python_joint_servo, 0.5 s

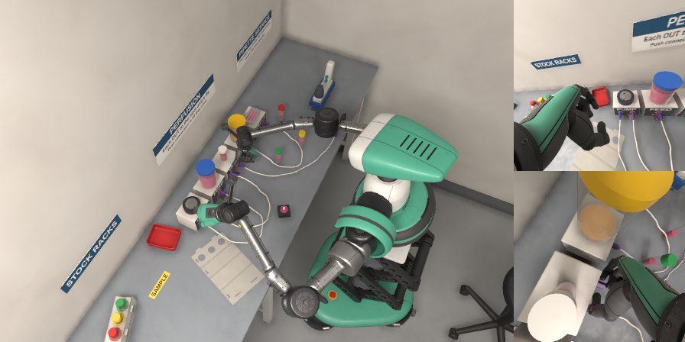R joints 92 1 -82 44 70 -92 143, 648 1 56, 18 47 -86, -9 -86 -50, 16, tips 18 25 107, 17 68 108, 6 44 74, -10 40 66, -22 39 59. L joints 85 77 -53 107 75 -76 61, 553 342 260, 15 -33 -93, -91 -42 0, 16, tips 17 -25 107, 17 -69 108, 6 -44 74, -10 -40 66, -21 -39 60. Torso joints 214. Base. Camera 53 883 1594, 28 -48 -83, -89 -46 -3
right.servo_j([1.609, 0.023, -1.436, 0.771, 1.229, -1.605, 2.487])
right.gripper.move(0.016)
right.move_thumb(0.018, 0.025, 0.107)
right.move_index(0.017, 0.068, 0.108)
right.move_middle(0.006, 0.044, 0.074)
right.move_ring(-0.010, 0.040, 0.066)
right.move_little(-0.022, 0.039, 0.059)
left.servo_j([1.492, 1.344, -0.933, 1.870, 1.302, -1.320, 1.058])
left.gripper.move(0.016)
left.move_thumb(0.017, -0.025, 0.107)
left.move_index(0.017, -0.069, 0.108)
left.move_middle(0.006, -0.044, 0.074)
left.move_ring(-0.010, -0.040, 0.066)
left.move_little(-0.021, -0.039, 0.060)
torso.move(0.214)
base.move(0.000, 0.000, 0.000)

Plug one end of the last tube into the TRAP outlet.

right.servo_j([1.605, 0.064, -1.433, 0.851, 1.228, -1.612, 2.510])
right.move_middle(0.006, 0.044, 0.073)
right.move_ring(-0.010, 0.040, 0.065)
right.move_little(-0.021, 0.039, 0.059)
left.servo_j([1.493, 1.343, -0.932, 1.871, 1.301, -1.321, 1.059])
left.move_little(-0.021, -0.039, 0.059)
